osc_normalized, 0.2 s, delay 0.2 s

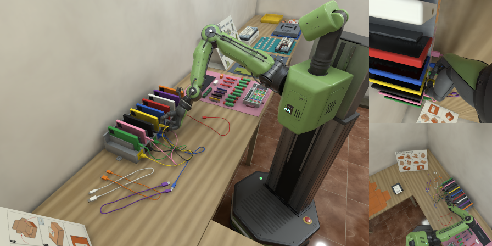R 550 -363 88, 100 5 -3, -3 7 -100, 2, tips 18 34 107, 19 56 109, 7 45 62, -10 43 55. Base. Camera 896 421 789, -40 -66 -63, -84 54 -2

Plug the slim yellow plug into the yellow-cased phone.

[0.003, 0.003, 0.004, 0.000, 0.000, 0.000, 0.99, 0.001, 0.017, -0.008, 0.004, -0.010, -0.006, 0.000, 0.000, 0.000, 0.000, 0.000, 0.000, 0.000, 0.000, 0.000]
